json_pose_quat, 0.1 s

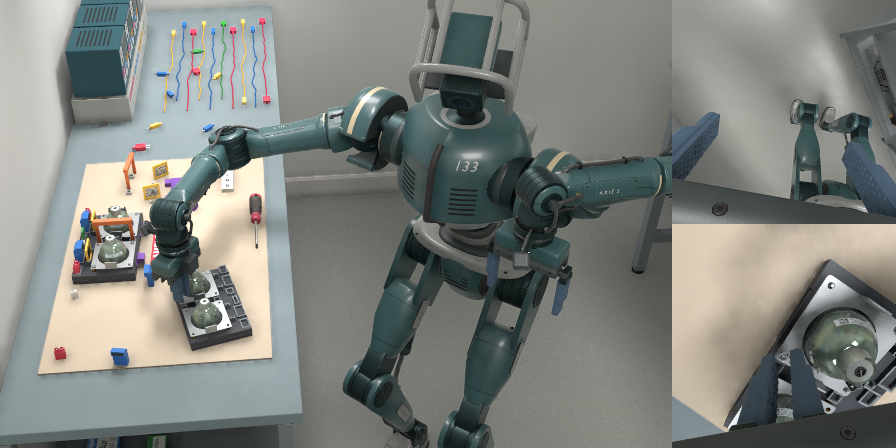R 519 -374 61, 0 0 -100, -98 -20 0, 12. L 366 316 323, 0 0 -100, 0 -100 0, 110. Base. Camera 1443 740 1339, -63 -48 -61, -60 80 -1
{"right": {"position": [0.519, -0.374, 0.061], "rotation": [0.001, -0.773, 0.634, 0.000], "gripper": 0.012}, "left": {"position": [0.366, 0.316, 0.323], "rotation": [0.000, 1.000, 0.001, 0.000], "gripper": 0.110}, "base": [0.000, 0.000, 0.000]}

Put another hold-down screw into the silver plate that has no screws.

{"right": {"position": [0.515, -0.377, 0.095], "rotation": [0.001, -0.781, 0.624, 0.000]}, "left": {"position": [0.365, 0.316, 0.324]}}
